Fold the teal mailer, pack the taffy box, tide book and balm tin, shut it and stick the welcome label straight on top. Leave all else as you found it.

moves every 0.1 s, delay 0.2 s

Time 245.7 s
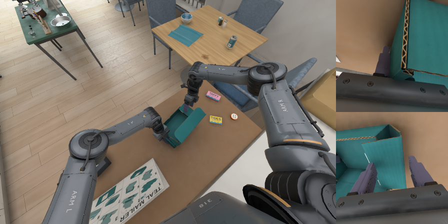C565 R534680341493594465564531570067e582575318 L497696286537585462567504574014e437590262

R493499490501500498500
R492500490502500498488e499496501
R492501489502500498500
R492501489502500498497
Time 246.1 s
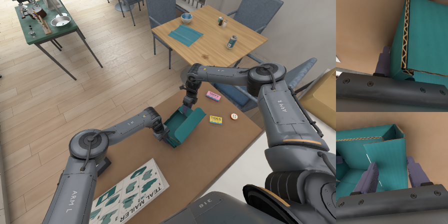C565 R532680339493594466564530570055e582576318 L497696286537585462567504574014e437590262

R493501489502500498500
R493502490502500497507
R497505493505500494500
R500508496508499490514
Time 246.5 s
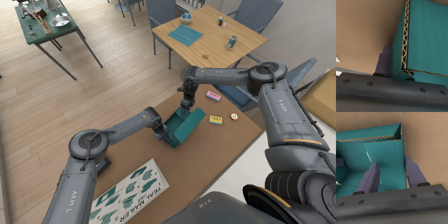C565 R529680335497595470565525572053e582575318 L497696286537585462567504574014e437590262

R502509497509499488500
R502508499509500489500
R503505499506500494500
R501503498502500498500
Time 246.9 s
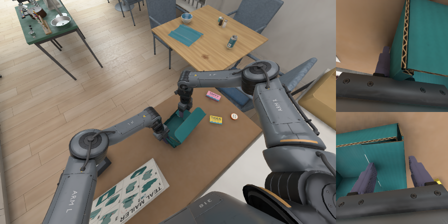C565 R528683334511598482567506574067e577575319 L497696286537585462567504574014e437590262

hold
R501501498
R501501498500500500484
hold
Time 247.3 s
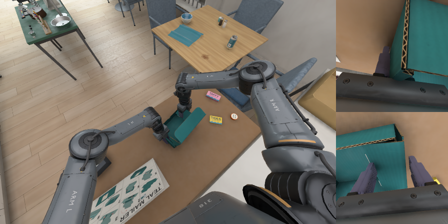C565 R529683335515598486567501574067e574575319 L497696286537585462567504574014e437590262

hold
hold
hold
R500501498
R500501498499500500500
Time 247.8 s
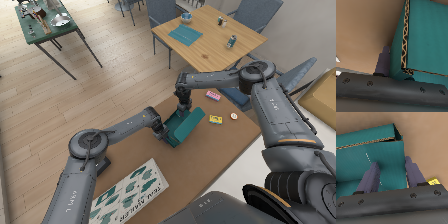C565 R529683335515598486567500574052e574575319 L497696286537585462567504574014e437590262

R500502496495500502500
R501504494490500504496
R505508492490499501500
R508512491492499495490
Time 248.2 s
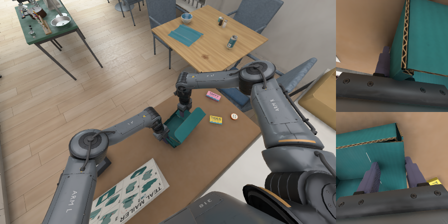C565 R529684334513597481567506574051e574576319 L497696286537585462567504574014e437590262

R510513491493499490500
R512512491493499488490
R514511490494499486500e463508497
R515510489496499485489e461507496
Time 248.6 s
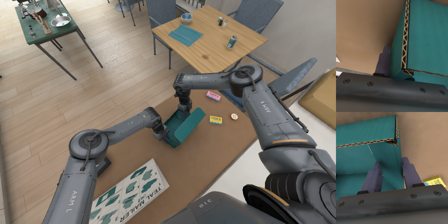C565 R532687332521593470567508574037e568579319 L497696286537585462567504574014e437590262

R514510493495499487500e464511492
R514513492494499489493e466517490
R514514493498500491500e476516493
R511512497502500493478
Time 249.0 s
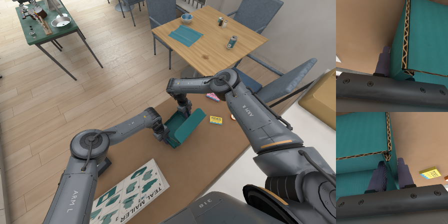C565 R536691331538585464568501574023e552583317 L497696286537585462568504574014e437590262

R508508499503499495500
hold
hold
hold
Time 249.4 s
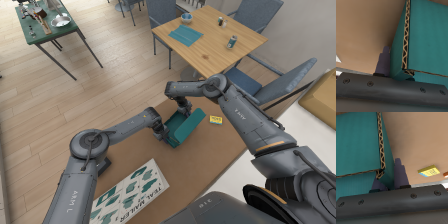C565 R538693330543583464568497573014e546586315 L497696286537585461568504574015e437590262

hold
hold
R505505496501499498504
R505506496
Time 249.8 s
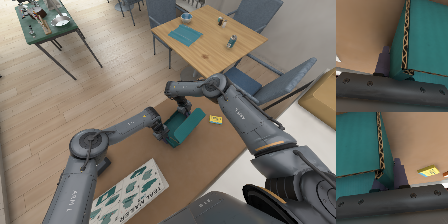C565 R538693330543583464568497573013e546586315 L497696286537585462568504574014e437590262

R506507497502499497500
R506508497
R506510498
R506512497
